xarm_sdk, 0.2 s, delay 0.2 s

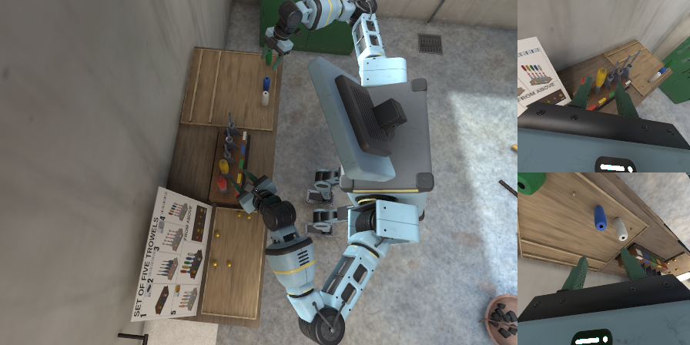R 446 -399 216, 29 31 -91, -72 69 1, 60. L 493 151 344, 60 -60 -53, -70 -71 1, 42. Base. Camera 425 428 1282, 1 -31 -95, -99 -11 2
right.set_servo_cartesian([446.3, -398.7, 216.2, 179.6, 24.8, -133.9])
right.set_gripper_position(461)
left.set_servo_cartesian([492.9, 150.7, 343.7, 179.5, -58.1, -44.3])
left.set_gripper_position(324)
base.move(0.0, 0.0, 0.0)

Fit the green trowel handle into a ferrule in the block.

right.set_servo_cartesian([448.4, -493.7, 175.3, 179.8, 24.6, -133.9])
left.set_servo_cartesian([493.1, 150.8, 343.6, 179.5, -58.0, -44.3])
base.move(-0.1, 0.1, 0.0)
